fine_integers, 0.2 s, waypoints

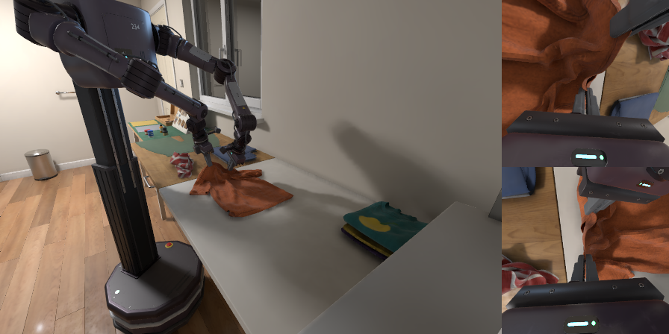R 296 193 897, 7 24 -97, 85 -52 -6, 3. L 365 272 856, -45 18 -88, -75 46 48, 3. Base. Camera 903 -649 1305, -38 84 -39, 91 41 -1
29559,19293,89730,-25840,-14317,-2719,282,36546,27181,85589,13771,-24109,-5586,279,0,0,0

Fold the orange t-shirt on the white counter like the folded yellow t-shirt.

29527,19335,89732,-25846,-14324,-2742,431,36276,27701,86643,13958,-24602,-4521,429,14,-8,-3
